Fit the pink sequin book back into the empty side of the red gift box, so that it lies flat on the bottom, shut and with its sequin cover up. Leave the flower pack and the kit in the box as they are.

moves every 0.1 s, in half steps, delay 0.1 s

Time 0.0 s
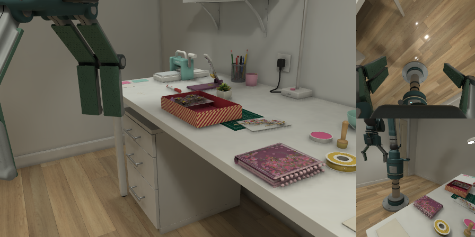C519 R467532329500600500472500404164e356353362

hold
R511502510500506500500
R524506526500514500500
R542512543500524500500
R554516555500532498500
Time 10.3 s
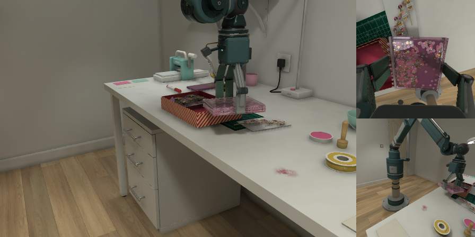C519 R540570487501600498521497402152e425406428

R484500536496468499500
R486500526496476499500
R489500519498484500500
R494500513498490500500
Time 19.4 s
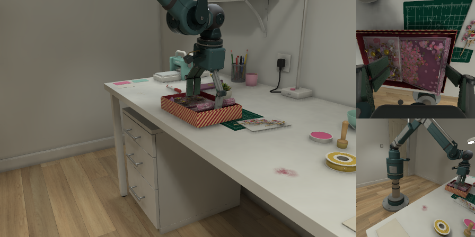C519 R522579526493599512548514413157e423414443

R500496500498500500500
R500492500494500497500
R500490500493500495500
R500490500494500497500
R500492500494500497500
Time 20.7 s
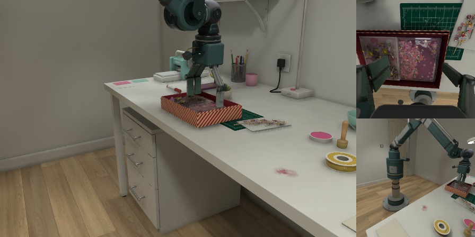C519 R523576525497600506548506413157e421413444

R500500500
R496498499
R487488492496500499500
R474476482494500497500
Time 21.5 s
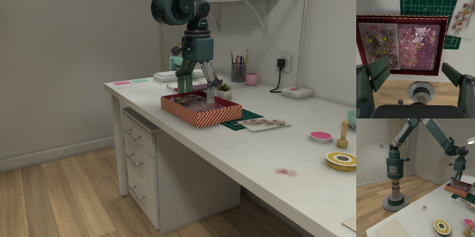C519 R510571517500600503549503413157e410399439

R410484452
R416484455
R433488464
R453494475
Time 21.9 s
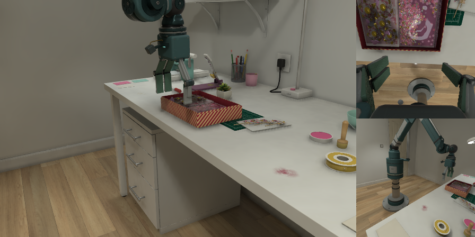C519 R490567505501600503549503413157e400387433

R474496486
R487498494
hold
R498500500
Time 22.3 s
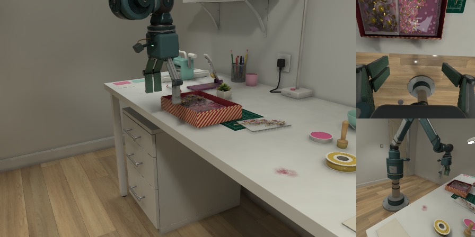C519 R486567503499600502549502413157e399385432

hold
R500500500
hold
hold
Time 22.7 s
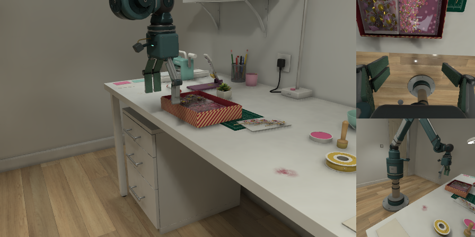C519 R486567503499600502549502413157e399386432

hold
hold
hold
hold
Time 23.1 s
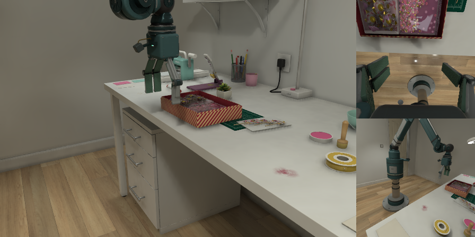C519 R486567503499600502549502413157e399386432

hold
hold
hold
hold
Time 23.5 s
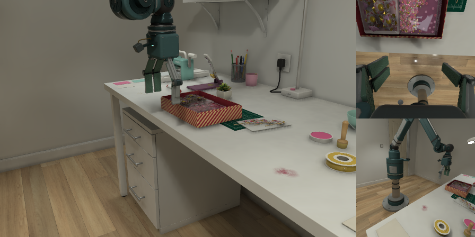C519 R486567503499600502549502413157e399386432

done
